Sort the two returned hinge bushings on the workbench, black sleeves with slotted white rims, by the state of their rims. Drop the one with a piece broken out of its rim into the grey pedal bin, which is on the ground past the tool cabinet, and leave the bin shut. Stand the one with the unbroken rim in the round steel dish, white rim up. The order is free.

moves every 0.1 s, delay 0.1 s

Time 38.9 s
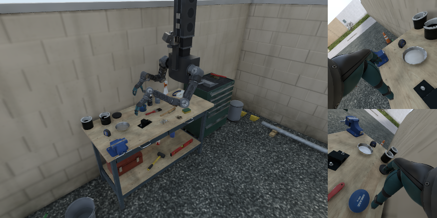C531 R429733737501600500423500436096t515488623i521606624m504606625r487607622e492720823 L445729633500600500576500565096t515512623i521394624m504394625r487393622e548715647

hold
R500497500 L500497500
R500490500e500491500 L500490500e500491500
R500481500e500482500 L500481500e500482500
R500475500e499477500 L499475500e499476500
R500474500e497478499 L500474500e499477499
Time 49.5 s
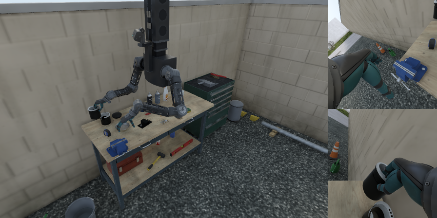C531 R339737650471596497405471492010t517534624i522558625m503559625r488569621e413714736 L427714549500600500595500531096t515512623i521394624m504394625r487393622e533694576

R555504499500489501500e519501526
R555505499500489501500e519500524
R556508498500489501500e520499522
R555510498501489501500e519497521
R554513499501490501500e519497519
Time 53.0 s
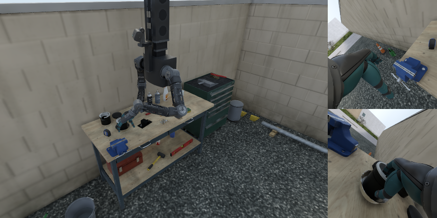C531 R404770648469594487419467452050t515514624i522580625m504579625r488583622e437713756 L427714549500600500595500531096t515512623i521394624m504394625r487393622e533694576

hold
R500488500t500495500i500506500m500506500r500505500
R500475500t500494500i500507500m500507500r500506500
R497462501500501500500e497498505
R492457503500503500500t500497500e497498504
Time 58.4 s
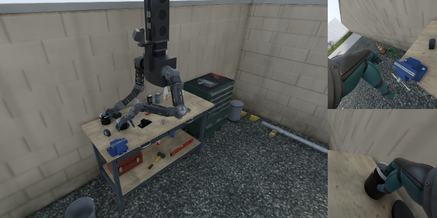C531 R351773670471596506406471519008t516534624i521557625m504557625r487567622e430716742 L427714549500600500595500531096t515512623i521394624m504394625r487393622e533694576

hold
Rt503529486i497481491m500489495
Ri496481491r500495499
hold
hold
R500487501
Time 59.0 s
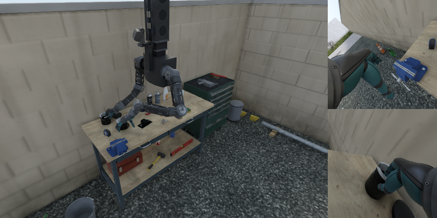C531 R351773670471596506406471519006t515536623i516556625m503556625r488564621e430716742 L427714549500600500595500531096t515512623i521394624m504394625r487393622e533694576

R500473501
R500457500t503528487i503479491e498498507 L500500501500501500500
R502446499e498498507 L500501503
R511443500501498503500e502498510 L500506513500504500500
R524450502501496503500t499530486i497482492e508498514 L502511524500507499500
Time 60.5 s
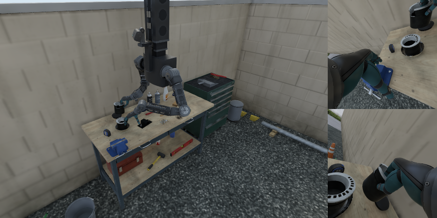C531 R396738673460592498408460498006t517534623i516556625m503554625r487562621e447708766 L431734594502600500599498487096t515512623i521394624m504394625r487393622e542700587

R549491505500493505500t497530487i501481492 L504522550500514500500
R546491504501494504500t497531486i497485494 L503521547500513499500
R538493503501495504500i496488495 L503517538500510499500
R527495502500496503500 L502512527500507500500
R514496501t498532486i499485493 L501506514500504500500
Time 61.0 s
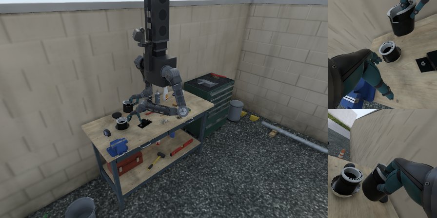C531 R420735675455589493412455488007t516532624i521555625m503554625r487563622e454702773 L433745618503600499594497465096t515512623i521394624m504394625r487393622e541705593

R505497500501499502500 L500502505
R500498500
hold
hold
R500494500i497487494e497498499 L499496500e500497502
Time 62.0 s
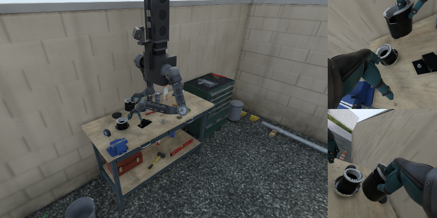C531 R423731676454589492413454486007t515533624i520555625m503555625r487564622e454698774 L433743622503600499592497462096t515512623i521394624m504394625r487393622e541702594

R500498500500500502500i501483492r501495498
hold
B499500500
B498500500
B494500500
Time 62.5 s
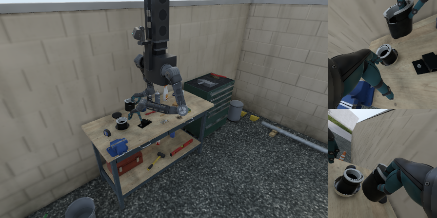C531 R424731676454588492413453486007t514533624i519555625m503555625r488563621e454699774 L434743622503600499592497462096t515512623i521394624m504394625r487393622e541702594

B490500500
B485500500
B481500500
B476500501
B472500501
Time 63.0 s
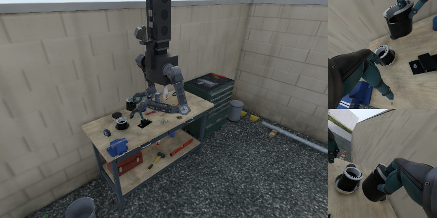C531 R428731679454588492413453486007t514533624i519555625m503555625r488563621e458699778 L438743626503600499592497462096t515512623i521394624m504394625r487393622e545702598

B467500500
B463500500
B459500501
B456500501
B452500501
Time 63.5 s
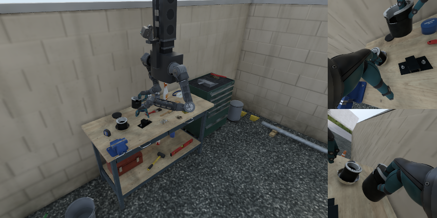C531 R441731690454588492413453485007t514533624i519555625m503555625r488563621e472699789 L451743637503600499592497462096t515512623i521394624m504394625r487393622e559702610

B449500500
B445500501
B442500501
B438501501
Rt500531486i501484493r499496498 B436501500
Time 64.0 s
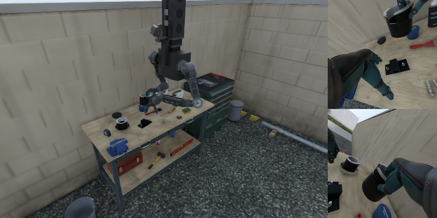C531 R462731708454588492413453485007t514533624i519555625m503555625r488563621e492699806 L472743654503600499593497462096t515512623i521394624m504394625r487393622e580702627

B433500501
Ri499485494 B431500501
Rt500532486i497488495r500496499 B428501501
B427501501
Ri499484493 B425500501
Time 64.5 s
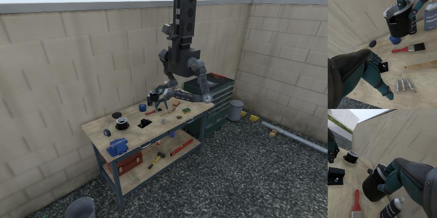C531 R489731730454588492413453485007t515533624i521556625m503554625r487564621e519699829 L499743676503600499593497463096t515512623i521394624m504394625r487393622e607702650

B424500501
B422501501
B421501501
B421501501
B421501501
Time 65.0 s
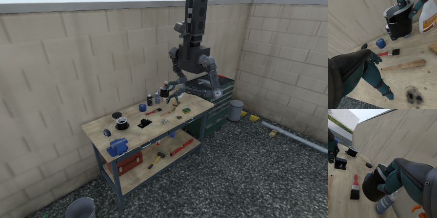C531 R520731755454588491413453485007t515533624i519555625m503554625r487564621e549699854 L530743702503600499593497463096t515512623i521394624m504394625r487393622e638702675

B420501501
B420501501
B421501501
B422501501
B422501501
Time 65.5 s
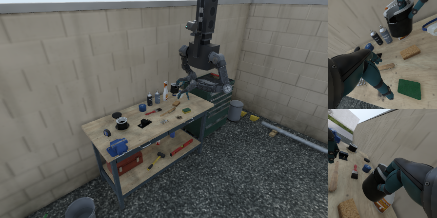C531 R551731781454588491413453484007t515533624i519555625m503554625r487564621e580699880 L562743728503600499593497463096t515512623i521394624m504394625r487393622e669702702

B423502501
B425502501
B427501501
B429501501
B431501501
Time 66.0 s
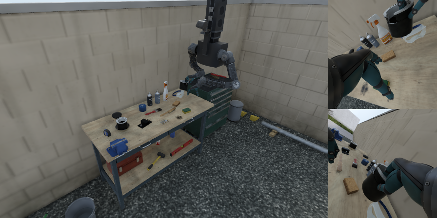C531 R581731806454588491413453484007t515533624i519555625m503554625r487564621e610699905 L592743753503600499593497464096t515512623i521394624m504394625r487393622e700702727

B433501501
B435502501
B438502501
B442501501
B445501501
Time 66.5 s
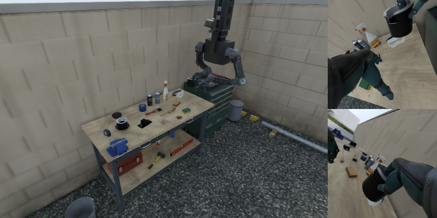C531 R608731828454588491413453484007t515533624i519555625m503554625r487564621e636699927 L619743775503600499593497464096t515512623i521394624m504394625r487393622e727702750

B448501501
B452501501
B456501501
B460501500
B463501500
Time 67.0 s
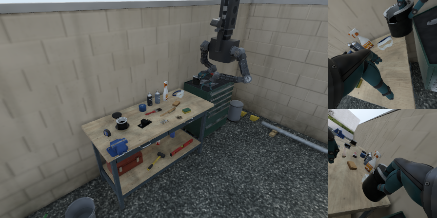C531 R628731845454588491413453483007t515533624i519555625m503554625r487563621e655699944 L639743792503600499593497464096t515512623i521394624m504394625r487393622e747702767

B467501500
B472501501
B476501501
B481500500
B485500500
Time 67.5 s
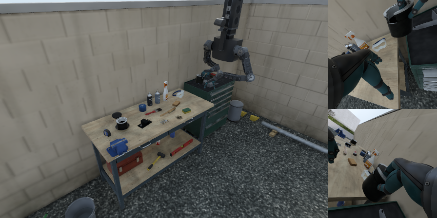C531 R640731855454588491413453483007t515533624i519555625m503554625r487564621e668699954 L652743802503600499593497464096t515512623i521394624m504394625r487393622e760702777

B490501500
B494501500
hold
B499499496
B498500491
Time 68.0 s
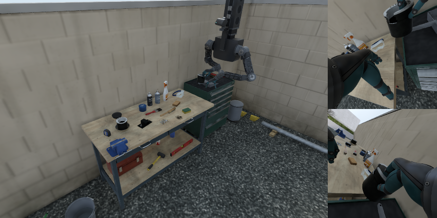C531 R644731858454588491413453483007t515533624i519555625m503554625r487563621e672699958 L655743805503600499593497464096t515512623i521394624m504394625r487393622e763702780

B495501485
B493500480
B491499475
B490500471
B488500466
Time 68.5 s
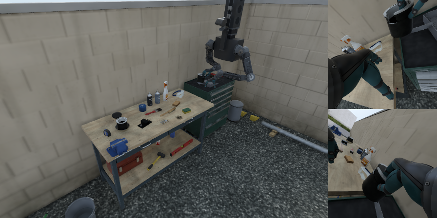C531 R645731864454588493412453488007t515533624i519555625m503554625r487564621e678699961 L653743810503600499591497459096t515512623i521394624m504394625r487393622e760702779

B485499460
Rt499532485m501492495r500496498 B482499455
B480498451
B477496447
B474495443
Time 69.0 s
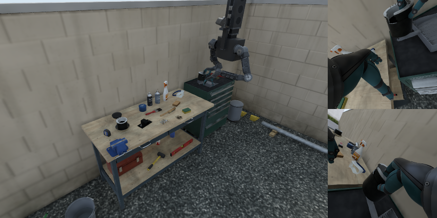C531 R651731878453588500412453501007t514533624i519555625m503555625r487564621e698698970 L651743823503600498584496446096t515512623i521394624m504394625r487393622e752702778

B470494439
B467492435
B464489431
B461486428
B459482425
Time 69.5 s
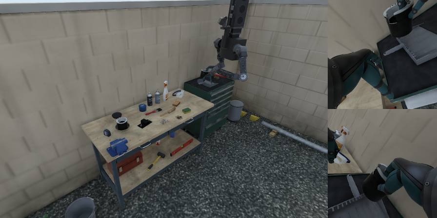C531 R665731903454588510414453521007t514533624i519555625m503555625r487564621e731698981 L653743849502600497570497429096t515512623i521394624m504394625r487393622e741702782

B456478422
B454475419
B453470416
B452465414
R499497501 B452461413
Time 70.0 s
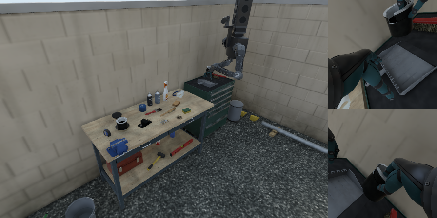C531 R691731936459589523423453544007t514533624i519555625m503555625r487564621e777698993 L665743888502600497547496412096t515512623i521394624m504394625r487393622e731702799

B453456412
B454452411
L499499501501500500500 B456448409
B459444409
B463441408
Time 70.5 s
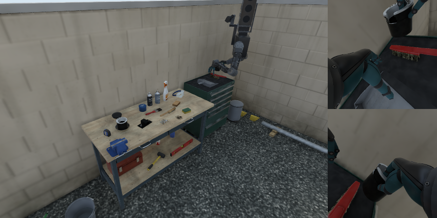C531 R730731973469588534441453566007t514533624i519555625m503555625r487564621e829699999 L690743936501600497517497402096t515512623i521394624m504394625r487393622e724702831

B466438409
B471436409
B475435410
Rt501531486m502492496r500496499 B480436410
B485437411
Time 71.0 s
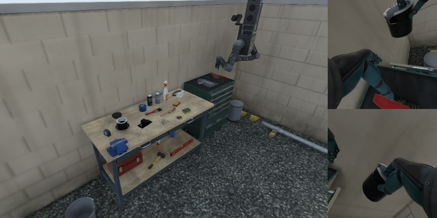C531 R775731999481588543466453581007t514533624i519555625m503555625r487564621e878699999 L725743986500600497484497401096t515512623i521394624m504394625r487393622e724702875

B489438413
B493440415
B498443417
B501446419
B504450422
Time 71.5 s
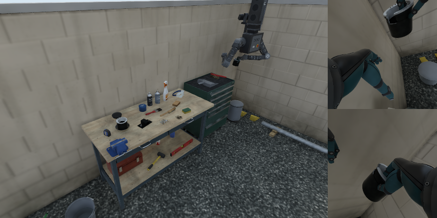C531 R819731999496588546492453588007t514533624i519555625m505555625r486564621e915699996 L765743999499600497455497411096t515512623i521394624m504394625r487393622e729702923

B506454425
B508458428
B509462431
B511466435
B511470439
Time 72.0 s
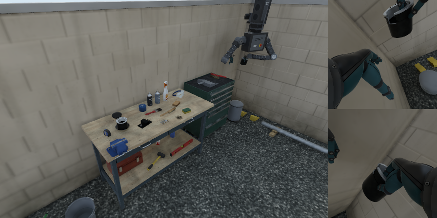C531 R855731999508588546516453587007t514533624i519555625m505555625r486564621e937699986 L801743999498600498433497426096t515512623i521394624m504394625r487393622e738702965

B511473443
B510477447
Rt502532486m499493497r500495498 B510481452
B509484456
B509486461
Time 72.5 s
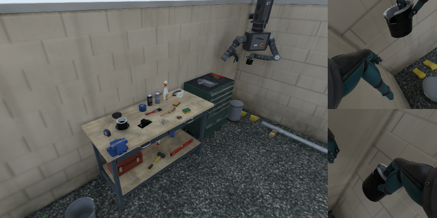C531 R878731999517588544533453582007t514533624i519556625m504555625r486564621e946699976 L827743999498600498419497441096t515512623i521394624m504394625r487393622e747702996

B508488465
B506491471
B505493476
B504495481
B503496486
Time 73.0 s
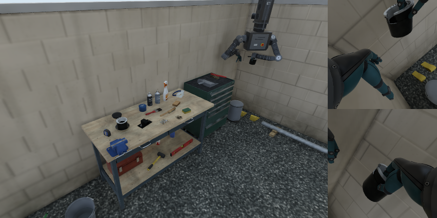C531 R890731999522588541543453577007t514533624i519556625m503555625r486563621e948699970 L842743999498600498413497451096t515512623i521394624m504394625r487393622e753702999

B502497491
hold
hold
hold
hold
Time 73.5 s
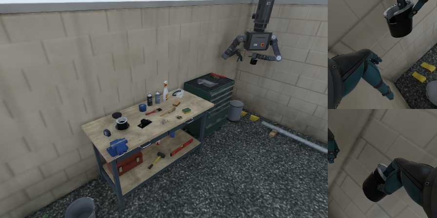C531 R893731999523588541545453576007t514533624i519556625m503555625r486564621e949699968 L845743999498600499411497454096t515512623i521394624m504394625r487393622e755702999

hold
hold
Lt517491502i501493497m500497500
Lt548461497i502480490m500484497r499493498
Lt558431479i504471482m500471491r498479491
Lt535414459i505470476m500463482r497474486
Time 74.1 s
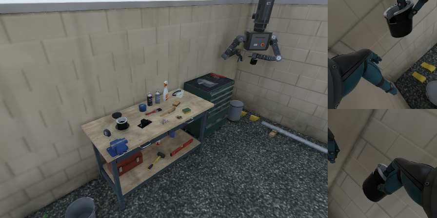C531 R893731999523588541545453576007t514533624i519556625m503555625r486564621e949699968 L845743999498600499411497454096t538500625i522387621m504388625r487391621e755702999

Lt496424456m500472481r496474481
Lt481454472
Lt485479486i500497497m501495494r499494495
Lt493492493i499506505m501502502r500500501
Lt498500501i498528513m500520513r501511509
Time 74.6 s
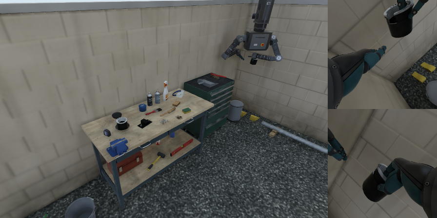C531 R893731999523588541545453576007t514533624i519556625m503555625r486564621e949699968 L845743999498600498411497454031t562400576i526360601m504348603r483358601e755702999

Lt502504504i497549509m500546516r502533514
Lt504506505i498548496m500556505r503551506
Lt505505503m500541494r503547495
Lt503503502m500520493r501525492
Lm500507496
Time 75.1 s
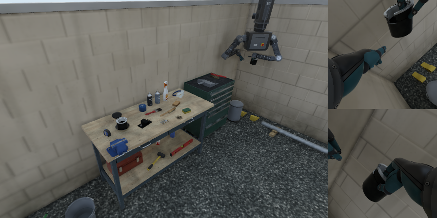C531 R893731999523588541545453576007t514533624i519556625m503555625r486564621e949699968 L845743999498600499411497454000t563403579i523417607m504409615r486412611e755702999

Li500501499r500503498
R500499498 L500501499500501500500
R501504492501497499500 L501507493500505501500
R503510483501493498500 L502514486501509502500
R505517474500489498500 L504522479501514502500
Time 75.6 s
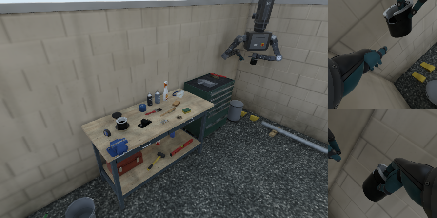C531 R893732999523588541544453577007t514533624i519556625m503555625r486563621e950698968 L845744999497600499410497456000t564404580i523420605m505416611r487421606e755702999

R505521469500486498500 L504527474501517502500
R506524467500485498500 L503530472501519503500
R506524466501485498500 L504530470502520503500
R506524466501485498500 L504530471502520503500
R506524466501485498500 L504530470501520503500
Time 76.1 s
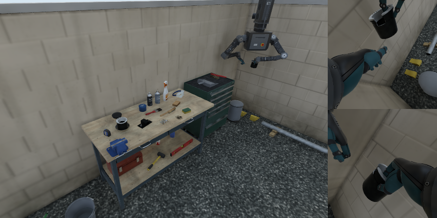C531 R895743999514588545524453585007t514533624i519556625m503555625r486564621e967688968 L847758999493600503401493485000t564404580i523420605m505416611r487421606e752700999

R507524467501486498500 L504530471501519503500
R506524466500486498500 L504529470501519503500
R506523466500485498500 L504528469501520503500
R506523466501485498500 L504528468501520503500
R507524466501485498500 L505527468501520503500
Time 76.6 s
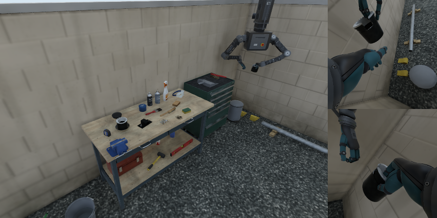C531 R897757999503588547500453588007t514533624i519556625m503555625r486564621e976682972 L848773999489599508403487519000t564404580i523420605m505416611r487421606e754701999

R506524466501485498500 L504527467501519503500
R506523466500485499500 L504526466502519503500
R506523466501486499500 L505526464502520503500
R506524465501486498500 L505525464501520503500
R505524465501485498500 L504524464501520503500
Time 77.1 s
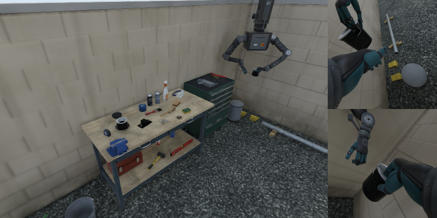C531 R900770999492588547476453585007t514533624i519556625m503555625r486564621e978681974 L850787999488598516416481551000t564404580i523420605m505416611r487421606e759704999

R506523466500485499500 L504523463501519503500
R507523466500485499500 L505523462501519503500
R507523465500485499500 L505522461501520503500
R506524465501485499500 L504522461501520503500
R505523465501485499500 L504522461501520503500e520508491
